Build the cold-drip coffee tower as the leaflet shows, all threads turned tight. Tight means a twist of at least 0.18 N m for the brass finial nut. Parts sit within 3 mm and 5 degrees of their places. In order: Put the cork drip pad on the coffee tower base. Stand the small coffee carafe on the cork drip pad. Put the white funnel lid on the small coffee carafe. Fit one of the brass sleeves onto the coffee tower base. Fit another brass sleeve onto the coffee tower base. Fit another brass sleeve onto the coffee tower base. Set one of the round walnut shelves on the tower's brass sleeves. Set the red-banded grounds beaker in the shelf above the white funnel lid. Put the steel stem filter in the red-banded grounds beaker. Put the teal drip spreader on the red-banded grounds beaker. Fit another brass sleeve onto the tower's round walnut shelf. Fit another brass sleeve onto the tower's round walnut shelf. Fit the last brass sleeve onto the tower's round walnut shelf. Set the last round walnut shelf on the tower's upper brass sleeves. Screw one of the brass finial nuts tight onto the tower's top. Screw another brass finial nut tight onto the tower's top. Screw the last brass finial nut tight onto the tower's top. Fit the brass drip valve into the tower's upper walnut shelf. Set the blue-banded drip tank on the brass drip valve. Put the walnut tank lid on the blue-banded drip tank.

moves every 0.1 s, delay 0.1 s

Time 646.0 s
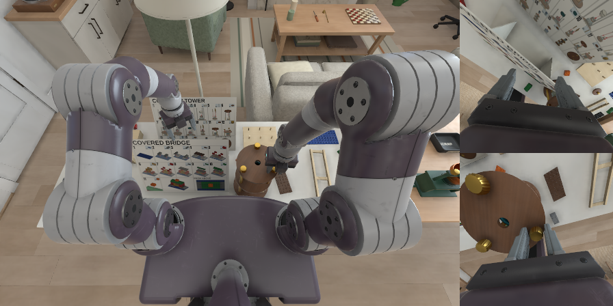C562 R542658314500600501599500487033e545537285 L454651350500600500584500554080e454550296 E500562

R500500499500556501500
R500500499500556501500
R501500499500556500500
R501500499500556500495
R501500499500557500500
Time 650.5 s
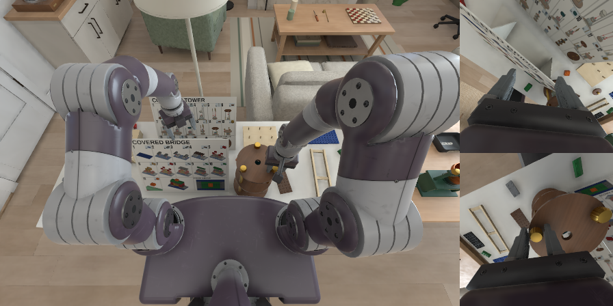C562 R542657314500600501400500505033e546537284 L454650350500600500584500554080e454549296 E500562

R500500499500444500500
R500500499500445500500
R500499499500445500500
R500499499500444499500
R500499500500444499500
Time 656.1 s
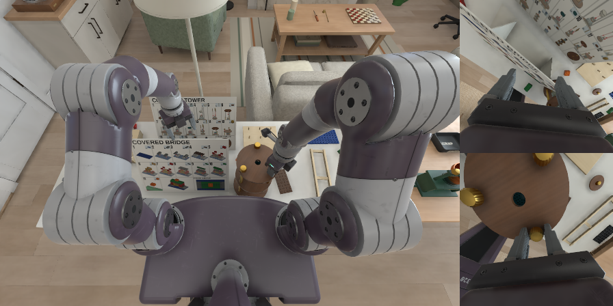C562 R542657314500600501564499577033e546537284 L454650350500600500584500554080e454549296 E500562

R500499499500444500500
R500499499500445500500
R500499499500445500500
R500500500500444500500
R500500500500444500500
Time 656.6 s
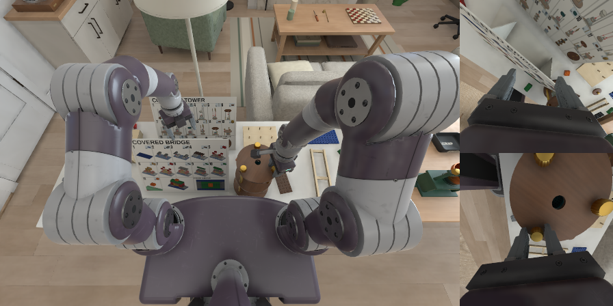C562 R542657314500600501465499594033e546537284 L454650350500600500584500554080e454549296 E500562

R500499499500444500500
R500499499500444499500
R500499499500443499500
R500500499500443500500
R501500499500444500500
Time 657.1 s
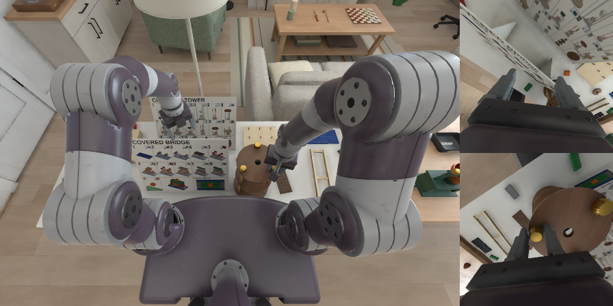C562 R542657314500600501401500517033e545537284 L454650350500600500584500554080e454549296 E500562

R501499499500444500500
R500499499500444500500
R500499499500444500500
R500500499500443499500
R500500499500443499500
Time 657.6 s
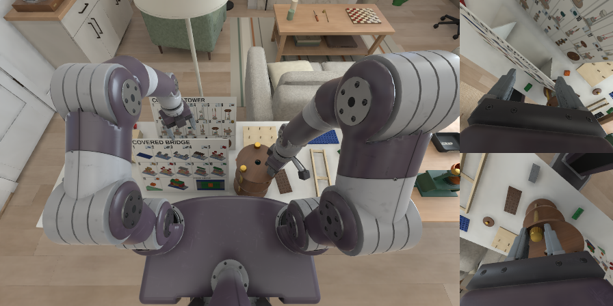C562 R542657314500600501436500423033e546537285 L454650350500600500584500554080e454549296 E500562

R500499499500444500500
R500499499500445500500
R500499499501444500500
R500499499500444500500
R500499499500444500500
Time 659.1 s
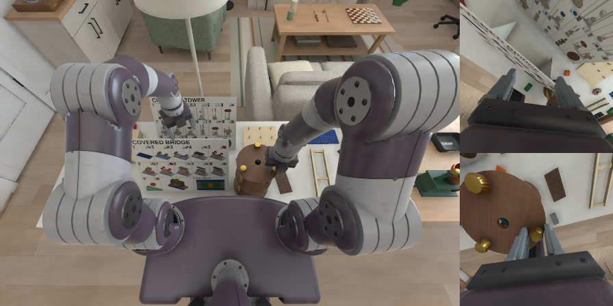C562 R542657314500600501599500488033e545537285 L454650350500600500584500554080e454549296 E500562

R500500499500555500500
R500500499500555500500
R500500499500556500500
R500500499500555500500
R500500499501556500500
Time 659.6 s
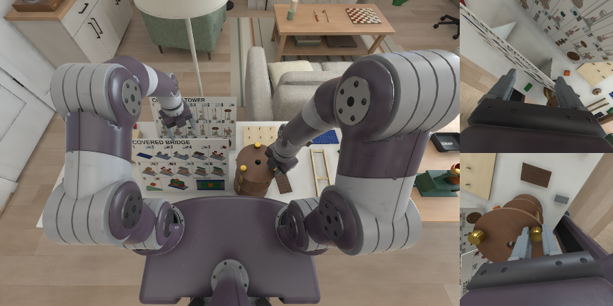C562 R542657314500600500551500414025e545537285 L454650350500600500584500554080e454549296 E500562

R500500499501555500500
R500500499500556501500
R500500499500555501500
R501500499500555500500
R501500498500555500500
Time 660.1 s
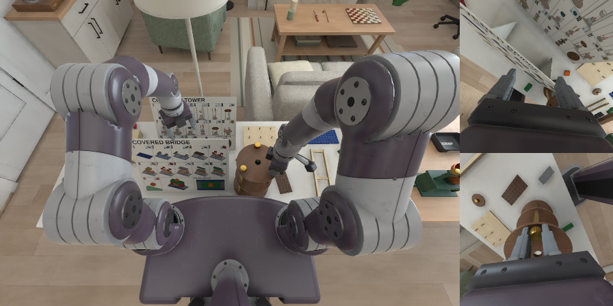C562 R542657314500600501452501412025e546537285 L454650350500600500584500554080e454549296 E500562

R500500498500551500500
R500500498500546500500
R500500498500538500500
R500500498500531500500
R500500498500529500500
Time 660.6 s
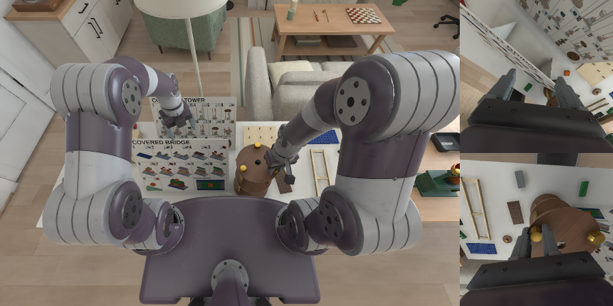C562 R542658314500600501402500481025e545537285 L454650350500600500584500554080e454549296 E500562

R500500498500529500500
R500500499500529500500
R500499500500527500500
R500499500500516500500
R500499499501506500500
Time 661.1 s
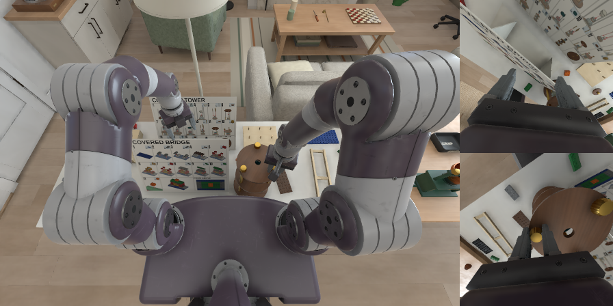C562 R542658314500600500406500535025e545537285 L454650350500600500584500554080e454549296 E500562

hold
hold
R500499499500512500500
R500499499500523500500
R500499499500527500500
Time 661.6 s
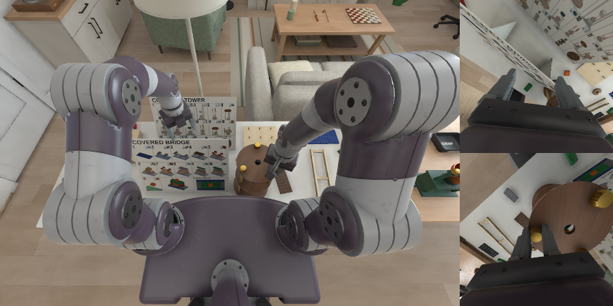C562 R542658314500600501409500542024e545537284 L454650350500600500584500554080e454549296 E500562

R500499499500526501500
R500499499500517501500
R501499499500507500500
hold
hold
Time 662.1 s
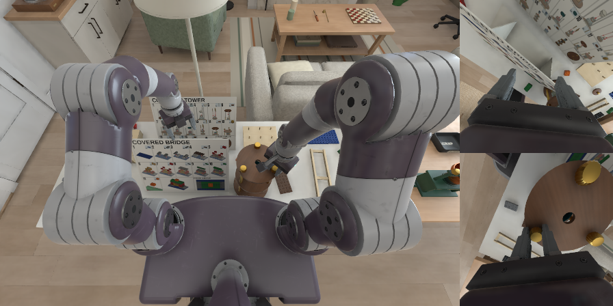C562 R542658314500600501429499570025e546537285 L454650350500600500584500554080e454549296 E500562

R501500499500500500510 L506504508500501500468
R501500499500500500509 L512510519500502500500
L517517528500504500500
R500497500 L519522533500504500500
R500486500 L520526534501504500500
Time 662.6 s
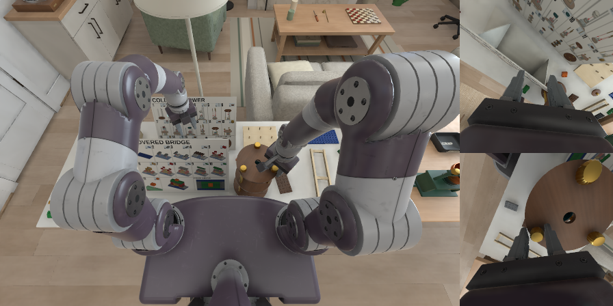C562 R542658314500600501429499570034e546537285 L458654357500600499586500551048e456554304 E500562

R500477500 L519529532501505500500
R502479506500499500500 L517532529501505499500
R505486516500498500500 L516534527502504499500
R510494532500496500500 L513531521502504500500
R513498543500494500500 L509525515501503500500
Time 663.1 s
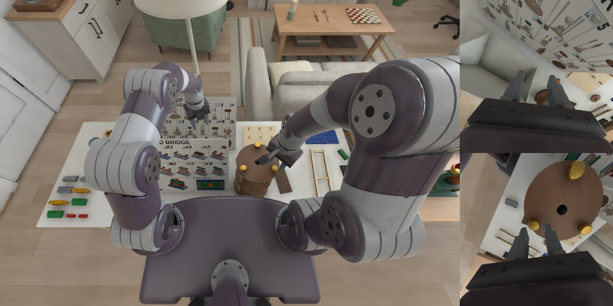C562 R543649317500600501428499569034e547534279 L468670374500600499590500544048e461571321 E500562

R513500541499494500500 L505514508
R511500533500495499500 L502504502
R506499517
R502499505
hold
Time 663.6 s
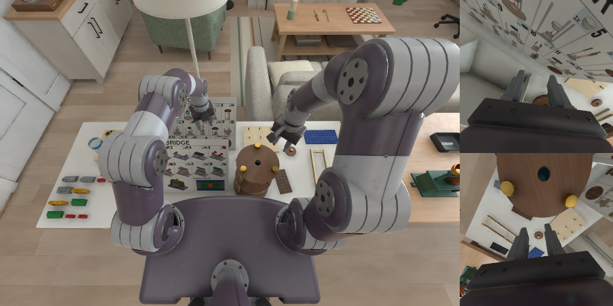C562 R549649335500600500422500563034e548538291 L470678378500600499591500542048e463577324 E500562

hold
hold
hold
B500502500
B501507500
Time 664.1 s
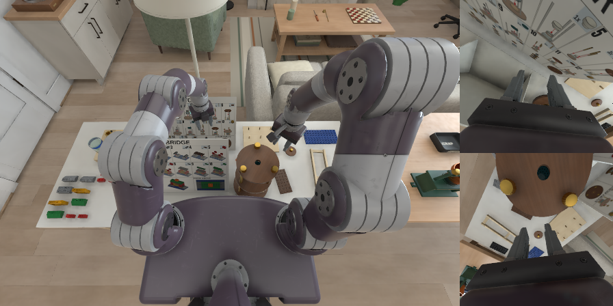C562 R549649336500600500422500563034e548538292 L470678378500600499591500542048e463577324 E500562

B501515500
R497499499500500500500 B502523500
B502531500
B503538500
B503544500
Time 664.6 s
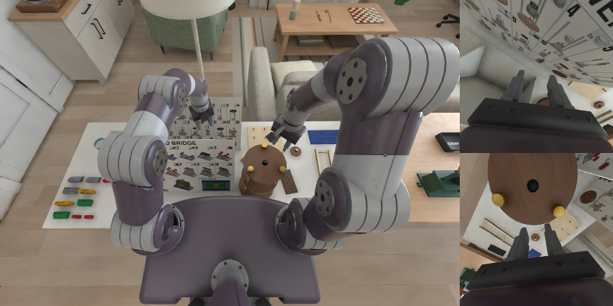C562 R548649336500600500422500563034e547538292 L469678378500600500591500542048e462577324 E500562

B504551500
B504556500
B505560500
B505564500
B505569500
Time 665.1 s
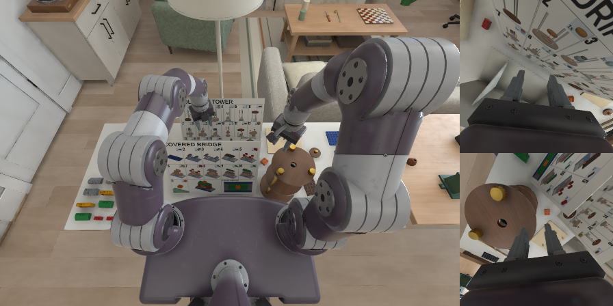C562 R548649336500600500422500563034e548538292 L470678378500600500591500542048e463577324 E500562

B505571500
B506572500
R498498499 B506571501
R501499500 B506571501
B505570500
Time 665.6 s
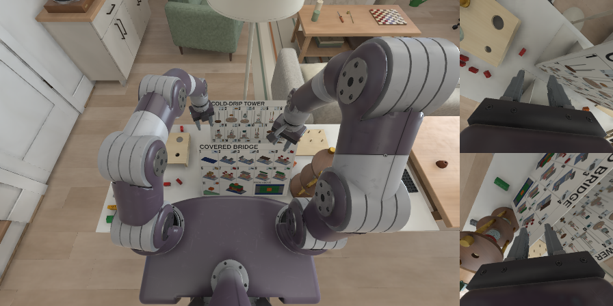C562 R549649336500600500422500563034e545538292 L470678378500600500591500542048e459577324 E500562

B505567500
B505564500
B505560500
B504555500
B504550500
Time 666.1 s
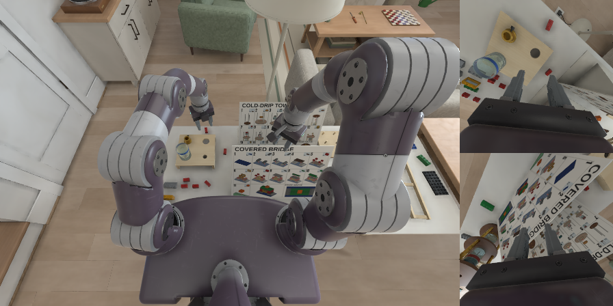C562 R549649336500600500422500563034e549538292 L471678378500600500591500542048e464577324 E500562

B503544500
B503538500
B502530500
B502522500
B501515500
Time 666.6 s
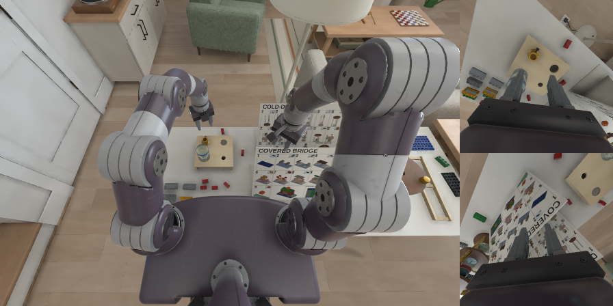C562 R549649336500600500422500563034e550538292 L471678378501600500591500542048e464577324 E500562

hold
hold
hold
hold
hold
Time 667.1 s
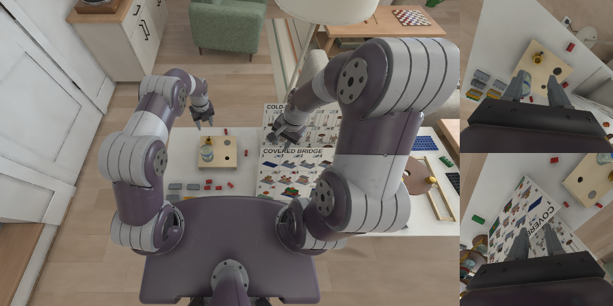C562 R549649336500600500422500563034e548538292 L470678378500600500591500542048e463577324 E500562

hold
L500510499
L501521500
L502526500
L502523500501500500500
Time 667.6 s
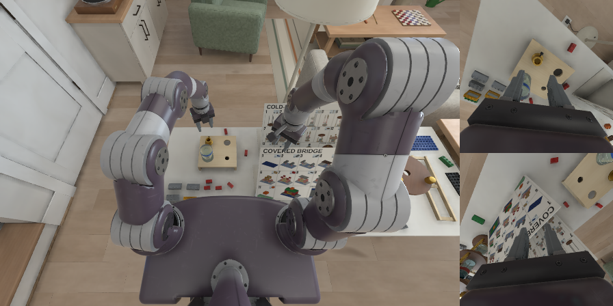C562 R549649336500600500422500563034e549538292 L470682378500600499591500542048e463581326 E500562

L501514499
hold
hold
hold
hold
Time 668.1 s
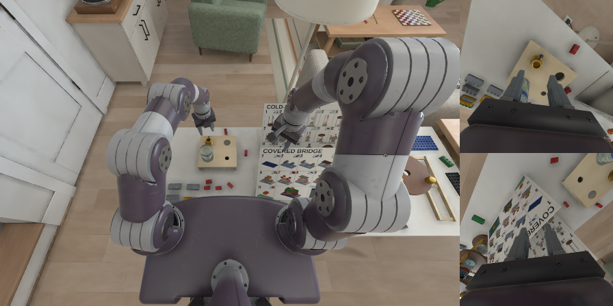C562 R549649336500600500422500563034e548538292 L471689378500600500591500542048e464585327 E500562

hold
hold
L500509500
L500520501500501500500
L500527500
L500529500
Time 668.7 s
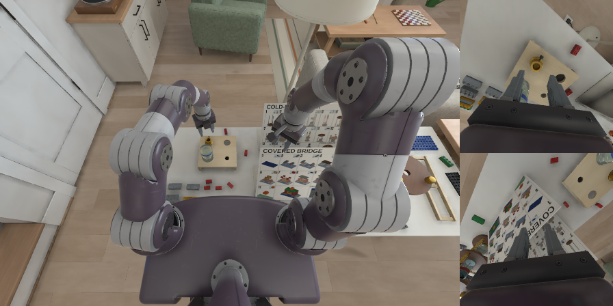C562 R549649336500600500422500563034e548538292 L471693379500600500591500542048e464589328 E500562

L500530499
L500529499
L499527499
L499522499
L500512499
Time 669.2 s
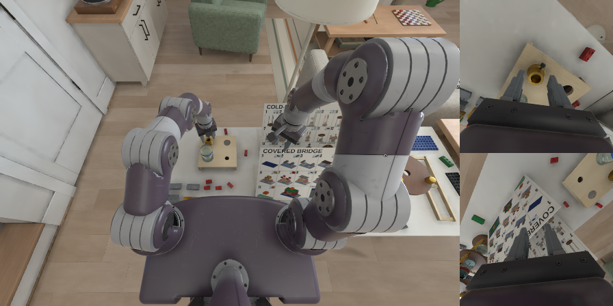C562 R549649336500600500422500563034e548538292 L471709379500600499591500541048e464602331 E500562

hold
L500499499
hold
R500499499500500500540 L500499500500500500476
R500499499500500500540 L500499500
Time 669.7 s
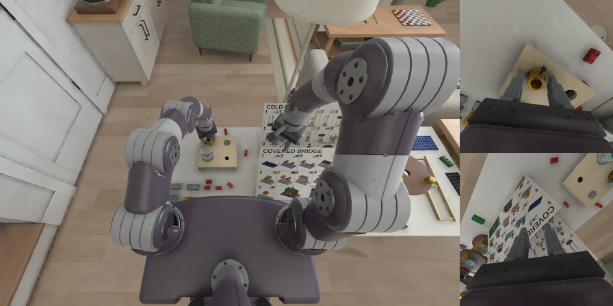C562 R549649336500600500422500563034e548538292 L471713379500600500591500541048e464605331 E500562

R500499499500500500522
hold
L500500499501500500492
hold
L500498499500500500500
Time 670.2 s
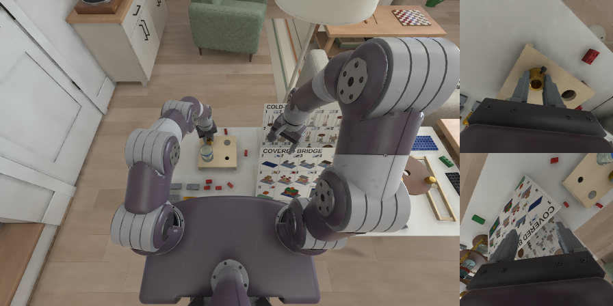C562 R549649336500600500422500563076e548538292 L471713379500600501591500541029e464605331 E500562

L500486499
L500472499
L499462498500499500504
L497461496500498500500
L495470495500491500500
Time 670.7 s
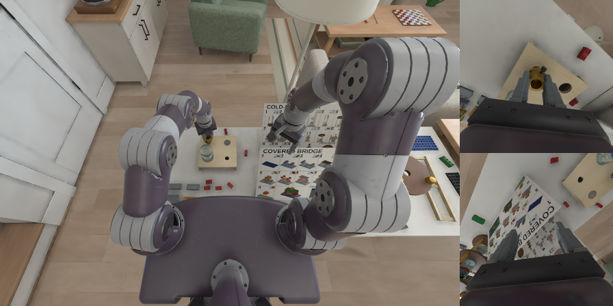C562 R549649335500600500422500563076e548538291 L471703378500600501591500542030e464596330 E500562

L493481493499484500500
L492488492499481500500
L491489492500481500500
L491489491500481500500
L491490490500481500500
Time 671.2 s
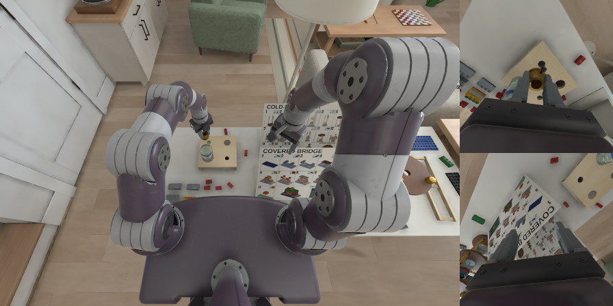C562 R549649335500600500422500563076e549538291 L467692375500600500574499567030e461584326 E500562

L492490491500481501500
L492490491499481501500
L491490491499481500500
L491490491500481500500
L491490491500481500500
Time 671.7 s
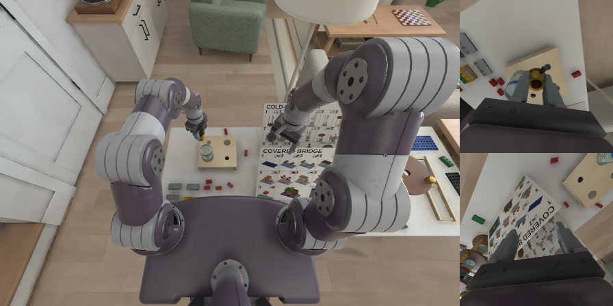C562 R549649336500600500422500563076e548538292 L462688370500600500546500589030e459578323 E500562

L492490490500481500500
L492489491500481500500
L491489491500481500500
L491490491499481500500
L492491491499481500500
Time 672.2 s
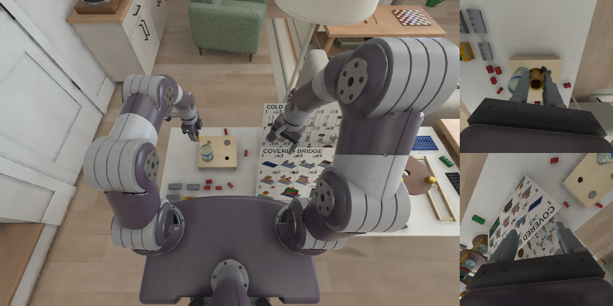C562 R549649336500600500422500563076e549538292 L458683366500600501511499599030e456573319 E500562

L492490491500481500500
L491490490500481500500
L491489491500481500500
L492490491500481501500
L492490491500481501500
